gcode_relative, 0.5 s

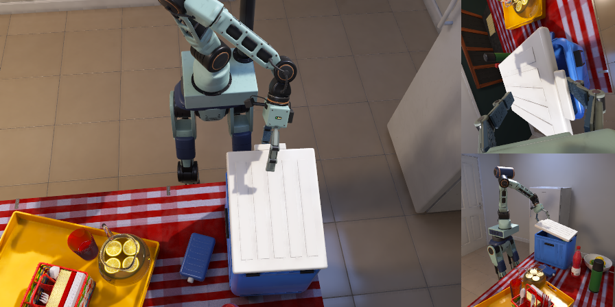R 439 138 411, 56 -18 -81, -82 3 -57, 121. Camera 1095 -66 1602, -50 7 -86, 10 99 2

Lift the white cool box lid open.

G91 G1 X44.9 Y-3.1 Z111.6 A5.3 B-7.0 C4.3 S120.0
